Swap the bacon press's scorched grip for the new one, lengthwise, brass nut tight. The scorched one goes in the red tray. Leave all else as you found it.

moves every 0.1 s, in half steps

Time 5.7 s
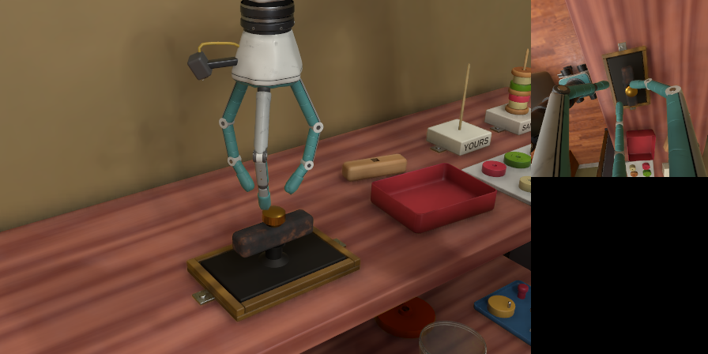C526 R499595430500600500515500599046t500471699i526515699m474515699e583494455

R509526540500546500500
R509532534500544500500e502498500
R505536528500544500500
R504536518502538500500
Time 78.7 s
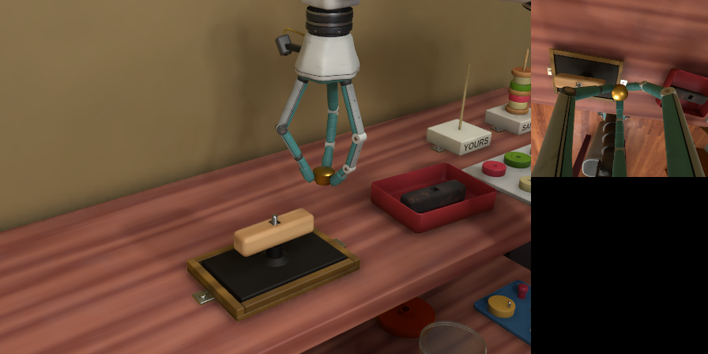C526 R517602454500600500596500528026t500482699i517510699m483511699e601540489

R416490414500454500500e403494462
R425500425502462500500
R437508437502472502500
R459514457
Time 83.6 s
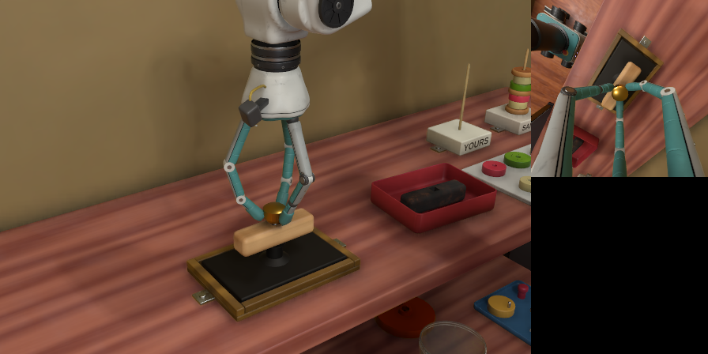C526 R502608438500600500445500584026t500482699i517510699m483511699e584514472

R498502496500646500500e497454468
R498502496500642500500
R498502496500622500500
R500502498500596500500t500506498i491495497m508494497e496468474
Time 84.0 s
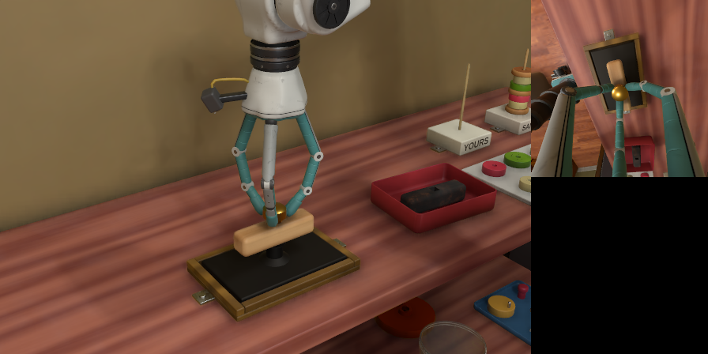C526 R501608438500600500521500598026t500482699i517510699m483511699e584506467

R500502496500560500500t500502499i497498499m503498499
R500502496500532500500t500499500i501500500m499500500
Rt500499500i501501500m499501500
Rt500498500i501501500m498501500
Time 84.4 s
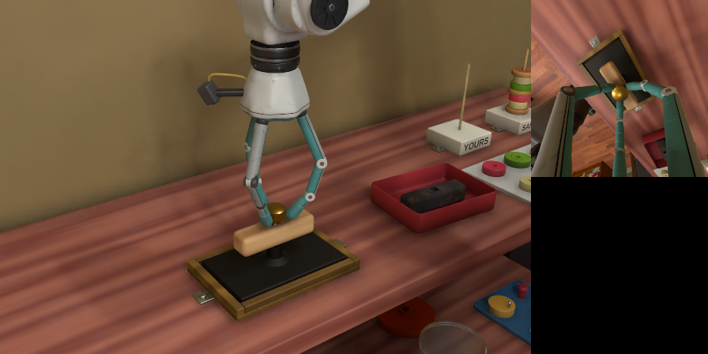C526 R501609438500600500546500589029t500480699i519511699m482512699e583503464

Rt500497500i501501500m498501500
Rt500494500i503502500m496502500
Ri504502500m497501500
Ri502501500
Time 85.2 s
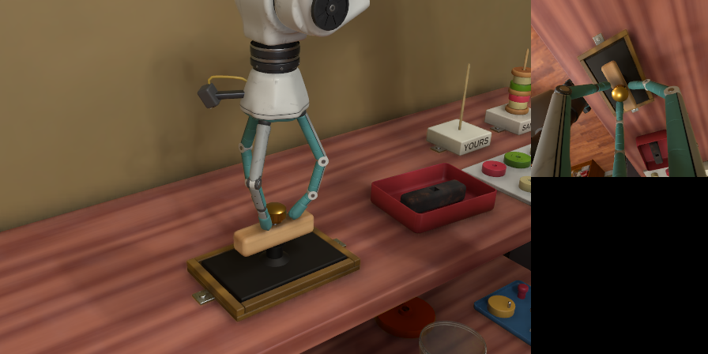C526 R501609438500600500532500595039t500474699i523513699m478514699e584505466

R500498498500382500500
R500498498500370500500
R500498498500364500500e501548532
R500498498500362500500
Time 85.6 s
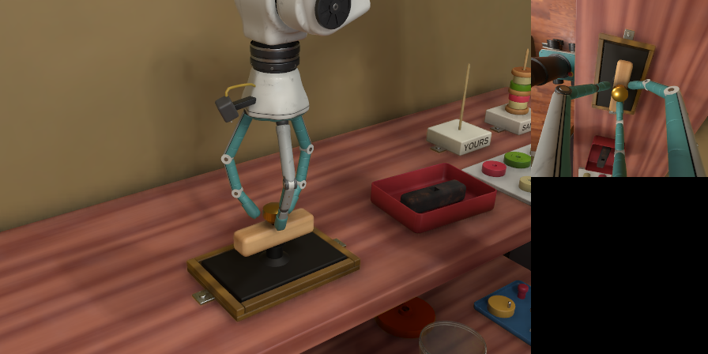C526 R501609438500600499472500596039t500474699i523513699m478514699e584512471

R500498496500362500500
R500498496500362500500e500542522
R500498498500362500500
R500498498500362500500
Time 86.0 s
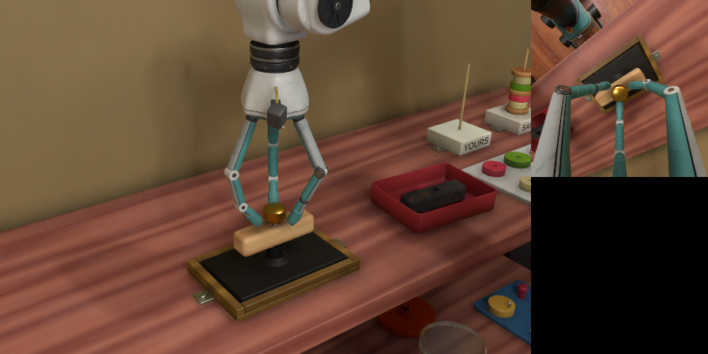C526 R501609438500600499412500547039t500474699i523513699m478514699e584519475

R500498496500362500500e500540518
R498498498500364500500
R498500498500364500500e498532512
R498498498500362500500
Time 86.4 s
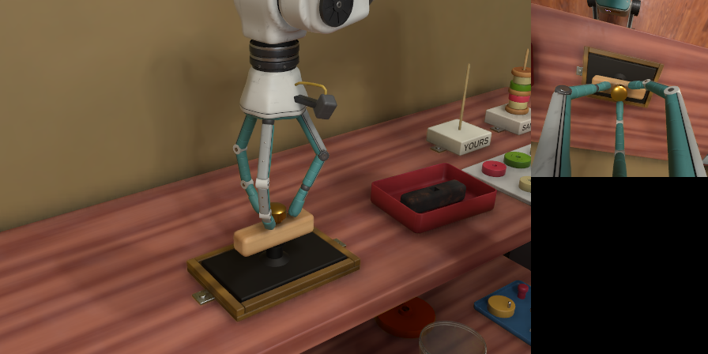C526 R501609438500600499404500471039t500474699i523513699m478514699e584526478

R500498496500362500500
R500498496500362500500e498532510
R500498498502362500500
R500498498500362502500
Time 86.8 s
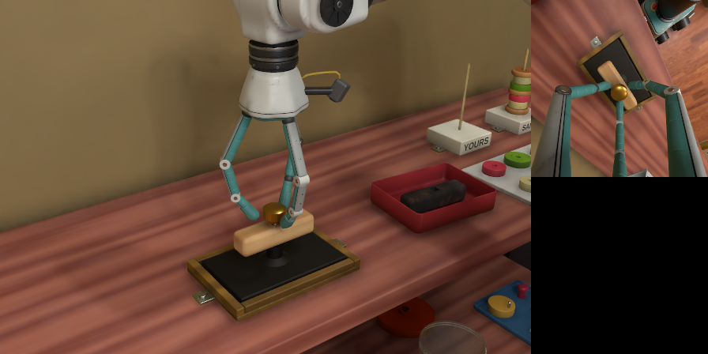C526 R501609438501600500462500407039t500474699i523513699m478514699e583531479

R500498498500362500500e500526508
R500498498500362500500
R500498498502362500500
R500498496500362500500e502526508
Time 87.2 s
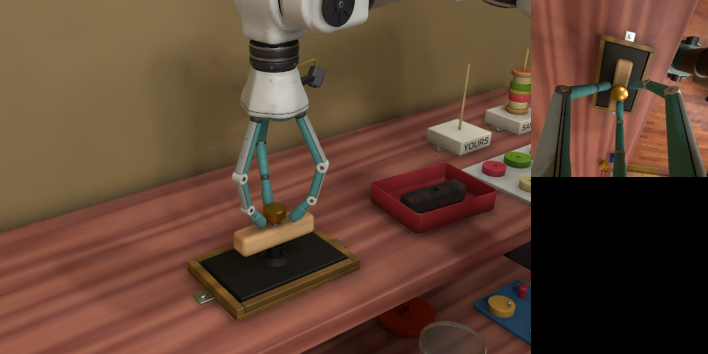C526 R501609438500600500540500408039t500474699i523513699m478514699e583535480

R500498496500364500500
R500498498500364500500
R500498496500362500500e502522506
R500500498500362500500
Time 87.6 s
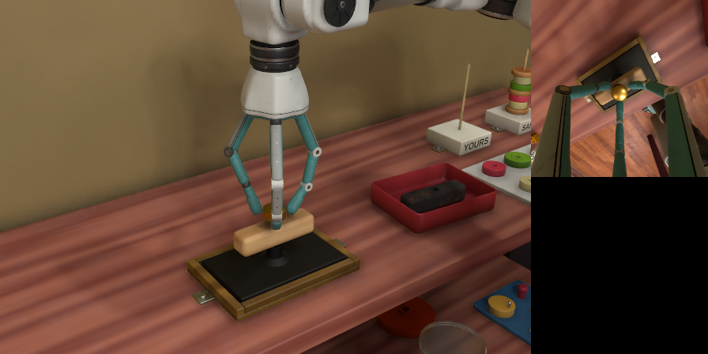C526 R501609438500600500593500463039t500474699i523513699m478514699e582539481

R500498498500374502500t500504500i497498500m503498500
R500498496500394500500
R500498496500426500500t500504501i497498501m503498501
R500496496502458500500t500504501i497498501m503498501
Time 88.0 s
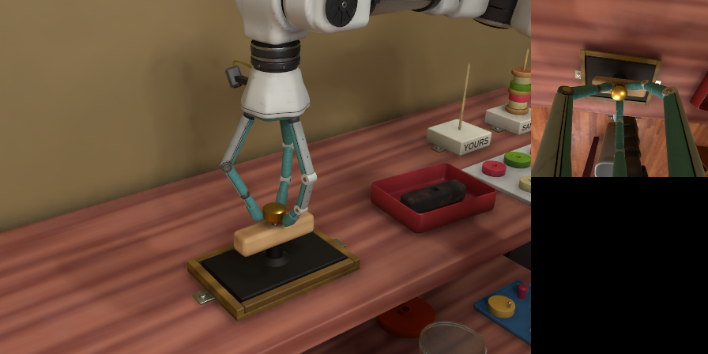C526 R502609438500600500597500526032t500478699i520511699m480512699e582543482

Rt500505500i496498500m504497500
Rt500501500i495497500m505497500
R500500498t500503499i497499499m502498499
Rt500508497i492496497m507496497
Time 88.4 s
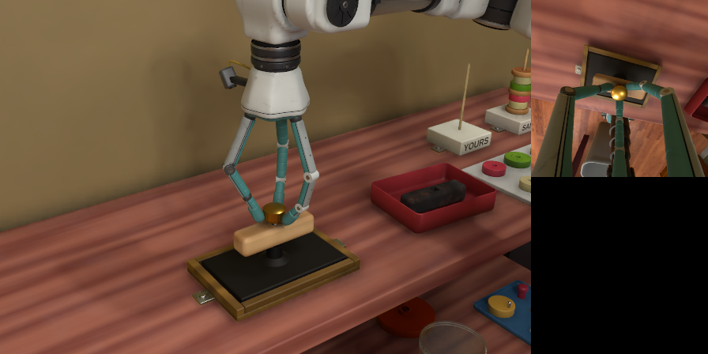C526 R502608438500600501594500533028t500479700i518510700m482510700e582543482

R500500498500504500500t500512496i487493495m512493495
R500498498500522500500t500512496i486492495m514492495e502494500
R500498498500546500500
R502498498500580500500
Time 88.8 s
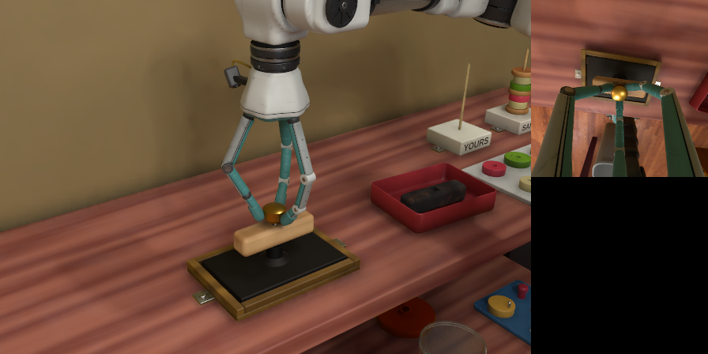C526 R501609438500600500598500518026t500481699i517510699m483510699e582542481

R502498498500608500500t500511497e506484500
R502498498500628500500
R502498498500634500500e506476498
R502498498500638500500
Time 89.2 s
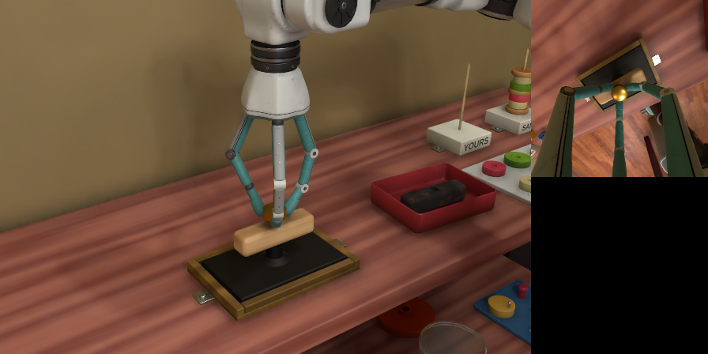C526 R502609438500600500586500450026t500481699i516510699m483510699e583539481

R502498498500638500500i488492496
R502498498500638500500e504476496
R502498498500638500500
R504498496500638500500
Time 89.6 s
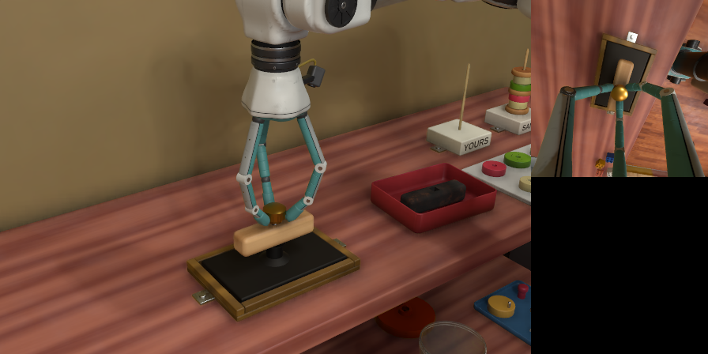C526 R502609438500600500525500403026t500481699i516510699m483510699e583535481

R504498496500638500500e502474492
R504498496500638498500
R502498496500638498500i489491496e502466490
R502498496500638500500
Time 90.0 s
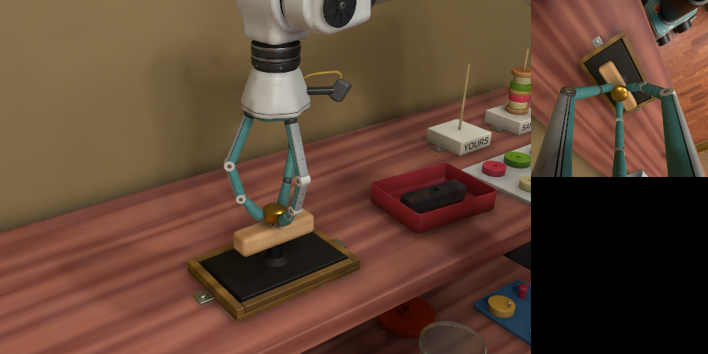C526 R502609438500600500449500414026t500481699i516510699m482510699e584531479

R502498496500636500500
R502498494500636500500e504468490
R502498494500638500500
R502498494500638500500
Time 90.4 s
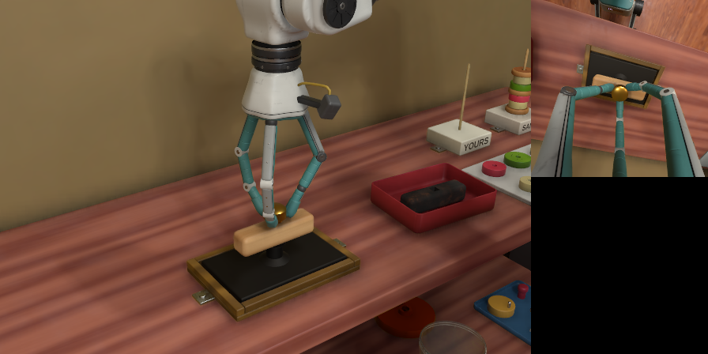C526 R502609438500600500403500476026t500481699i517510700m483511699e584525478

R502498494500638500500e500468486
R502498494498638500500
R500498494500638500500i488490495e498462480
R500498494500638500500
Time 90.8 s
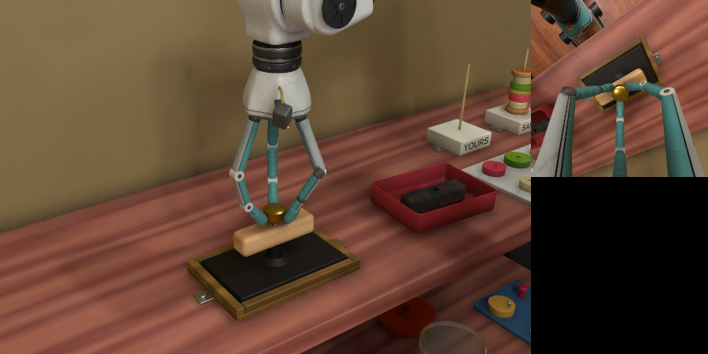C526 R502609438500600500415500552026t500482699i517510700m483511699e585519475

R500498496500636500500e496458476
R500498496498638500500
R500498496500638500500t500509498i487490495m514490495e497456472
R498498496500638500500
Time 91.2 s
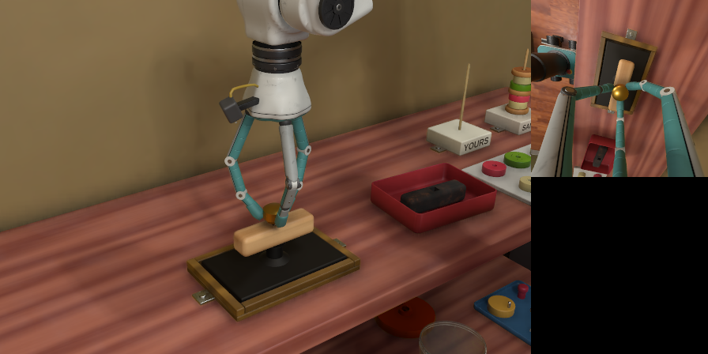C526 R502609438500600500477500597026t500481699i518509700m484511699e585512471

R498498496500634500500e495458468
R498498496500616500500t500510497i485492495m512490495
R500498496500592500500t500507498i488494496m509492497
R500498496500558500500t500503499i496498499m503498499
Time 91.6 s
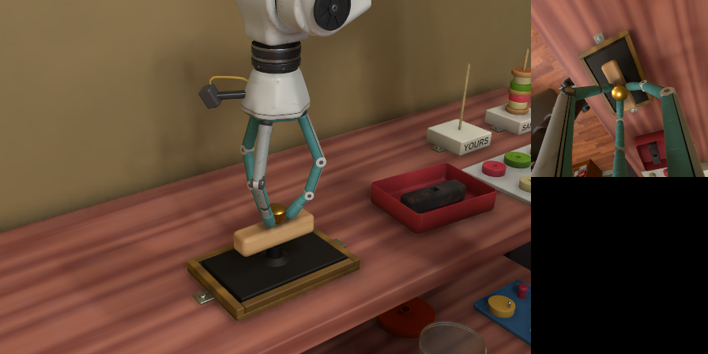C526 R502609438500600500539500592027t500481699i518510700m484511699e584506466

Rt500499500i501500500m500501500
Rt500499500i501500500m499501500
Rt500498500i502500500m498501500
Rt500498500i502501500m498501500
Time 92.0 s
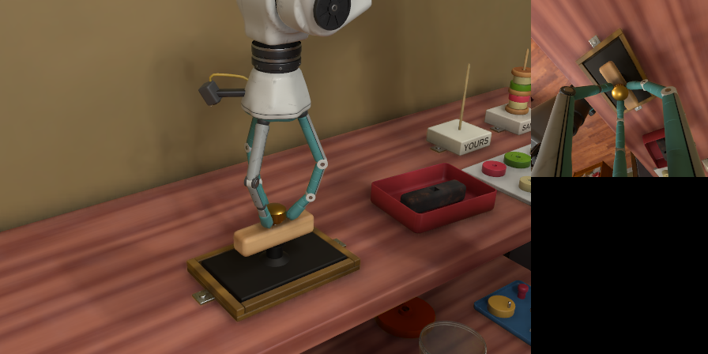C526 R502609438500600500546500589031t500479700i521511700m482513700e584505465

Rt500494500i504503500m495502500
Rt500495500i503502500m496501500
Ri501501500m497500500
hold
R498498498500496500500
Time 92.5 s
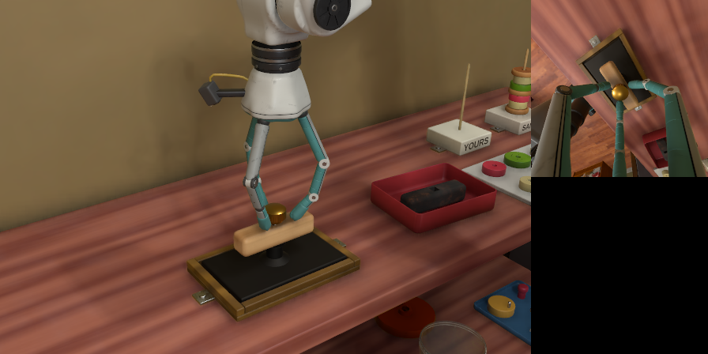C526 R502609438500600500546500589040t500474700i524513700m478514700e584505465

R500498498500478500500m499500500
R500498498500454500500e500516512
R500500498500420500500
R498498498500392500500
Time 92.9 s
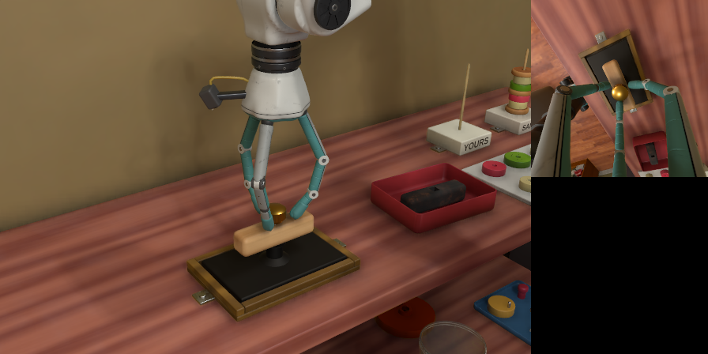C526 R502609438500600500525500597040t500474700i523513700m477514700e584507467

R500498498500374500500e503544532
R500498498500366500500
R500498498500362500500
R500498496500362500500e500546526
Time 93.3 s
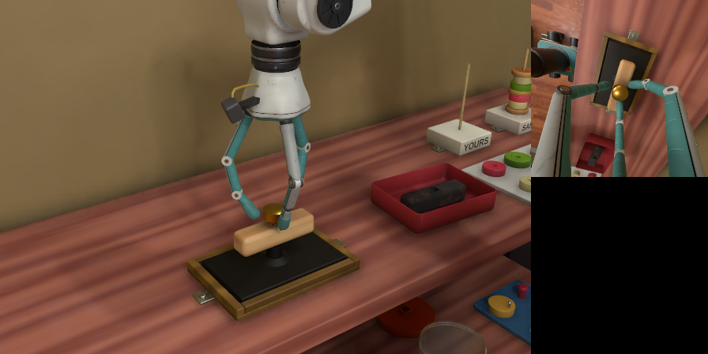C526 R502609438500600499453501588040t500474700i523513700m477514700e584514472

R498498498500362500500
R500498498500362500500e502538520
R500500498500362500500
R500498498500362500500
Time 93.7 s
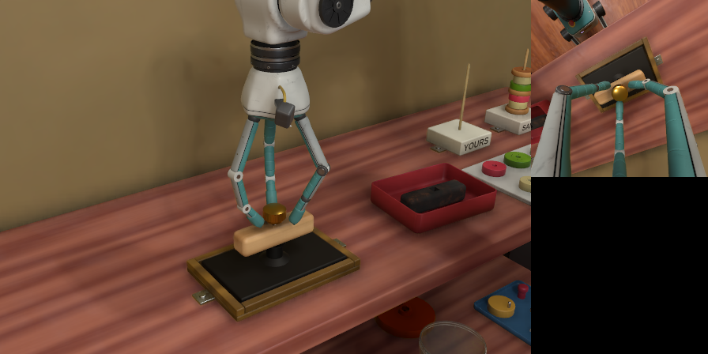C526 R502609438500600499404500529040t500474700i523513700m477514700e584521476

R500498498500362500500e498540516
R500498498500362500500
R498498498500362502500e498534512
R500500496500362500500
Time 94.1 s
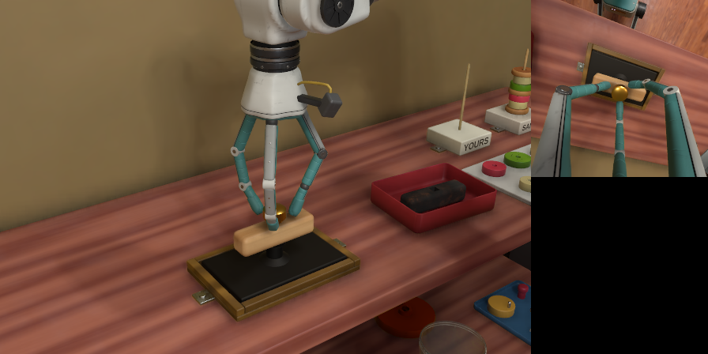C526 R502609438500600499412500452040t500474700i523513700m477514700e584527478

R500498498500362500500e500530510
R500498498502362500500
R500498498502362502500e498526506
R500500496500362500500
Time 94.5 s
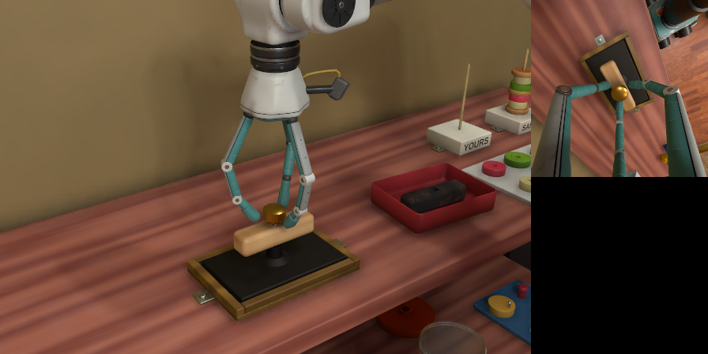C526 R502609438500600500463500407040t500474700i523513700m477514700e583532480

R498498498500362500500
R500498498500362500500e498526506
R500498496500362500500
R500498496500362500500
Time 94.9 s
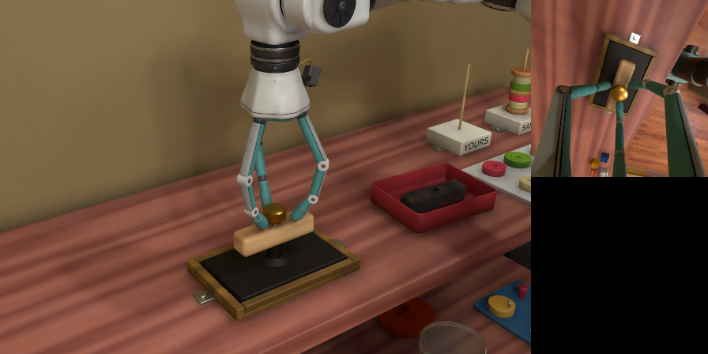C526 R502609439500600500549500413040t500474700i523513700m477514700e583536481

R500500496500362500500e500526506
R498498498500362500500
R500498498500362500500
R500498498500366502500t500503500i496499500m503498500e500522504
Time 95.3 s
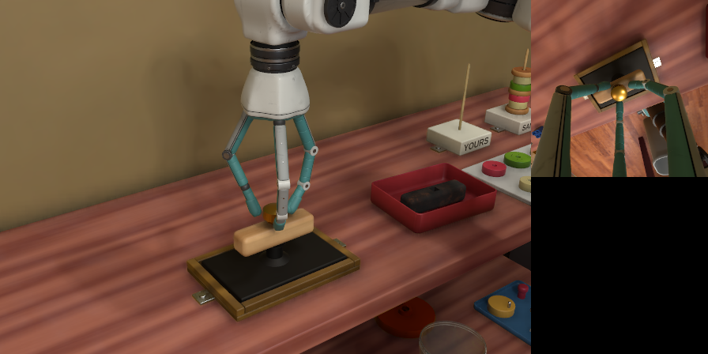C526 R502609439500600500597500474040t500474700i523513700m477514700e582541481

R500500498500384502500t500505500i494498500m504497500
R500498498500408500500t500505500i495497500m504497500
R500498496502442500500t500505500i495497500m504497500
Rt500501500i495497500m505497500
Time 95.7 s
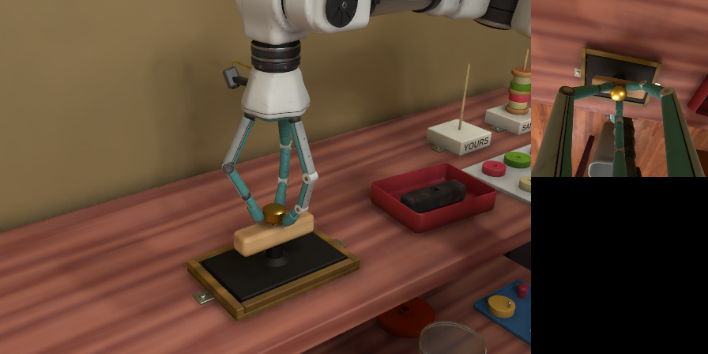C526 R502609439500600500596500527030t500478700i518510700m481511700e582543482

Ri495497500m501500500
Rt500505499i494496498m505497498
Rt500510497i490494495m510494496
Rt500509497
hold
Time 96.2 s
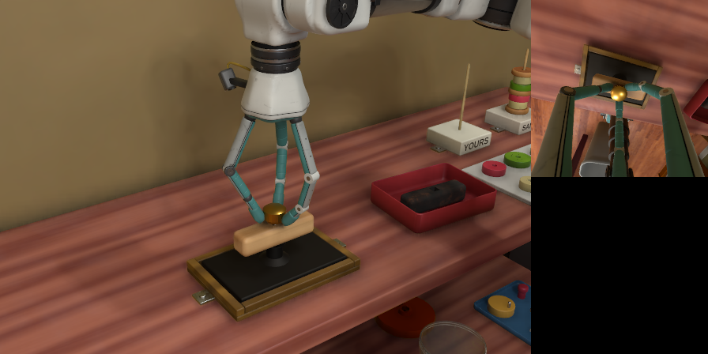C526 R501609439500600500594500534026t500480699i516509699m483510699e582543482

Ri490494497
R502498496
Rm510495497
Ri489493496
Rt500509498m510494497
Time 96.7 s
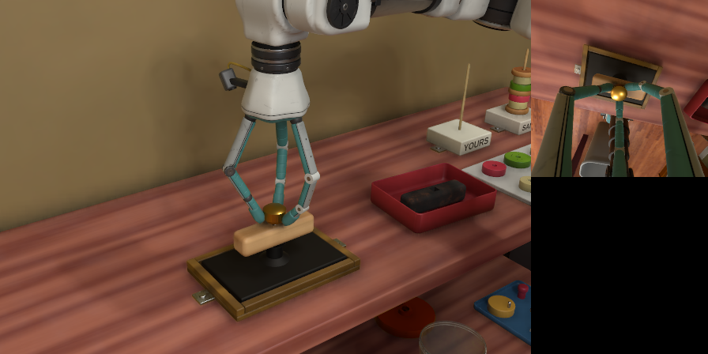C526 R502609439500600500594500534026t500480699i516509699m483510699e582543482

Rt500510497i487493495m511493496
Rt500511497i486492495m512493496
hold
R500498496500512500500
R500498496500532500500
R502498496500564500500e502492500
